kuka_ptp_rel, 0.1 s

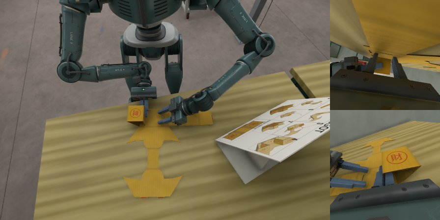R joints 48 18 -108 111 -28 -100 -75, 409 -22 834, 95 0 -32, 0 -100 -1, 4. L joints 50 46 -80 98 -72 39 -65, 417 50 818, 1 -80 -60, 100 0 2, 40. Torso joints 397. Base. Camera 723 73 1469, -46 -1 -89, 2 100 -2

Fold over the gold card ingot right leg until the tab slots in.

R: GRIP(18.8)
